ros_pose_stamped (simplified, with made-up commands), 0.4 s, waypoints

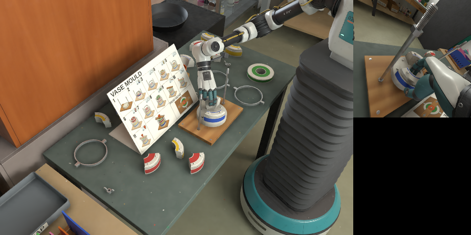R 395 -353 74, 2 11 -99, 47 88 11, 44, tips 15 17 124, 24 76 125, 7 76 125, -10 41 65, -22 40 59. Base. Camera 1209 463 1148, -42 -55 -72, -80 60 0
pose: {position: {x: 0.3948, y: -0.3533, z: 0.0744}, orientation: {x: -0.242, y: -0.969, z: -0.058, w: 0.003}}
gripper: {position: 0.0443}
thumb: {thumb_x: 0.0151, thumb_y: 0.0171, thumb_z: 0.1239}
index: {index_x: 0.0237, index_y: 0.0763, index_z: 0.1254}
middle: {middle_x: 0.0066, middle_y: 0.0765, middle_z: 0.1251}
ring: {ring_x: -0.0098, ring_y: 0.0410, ring_z: 0.0645}
little: {little_x: -0.0218, little_y: 0.0396, little_z: 0.0587}
base: {forward: 0.0000, left: 0.0000, turn_left: 0.000}

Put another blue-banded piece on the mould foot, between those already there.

pose: {position: {x: 0.4007, y: -0.3591, z: 0.1332}, orientation: {x: -0.259, y: -0.965, z: -0.048, w: 0.006}}
gripper: {position: 0.0482}
thumb: {thumb_x: 0.0151, thumb_y: 0.0151, thumb_z: 0.1239}
index: {index_x: 0.0237, index_y: 0.0783, index_z: 0.1254}
middle: {middle_x: 0.0066, middle_y: 0.0785, middle_z: 0.1250}
ring: {ring_x: -0.0099, ring_y: 0.0400, ring_z: 0.0655}
little: {little_x: -0.0207, little_y: 0.0386, little_z: 0.0600}
base: {forward: 0.0000, left: -0.0002, turn_left: 0.000}
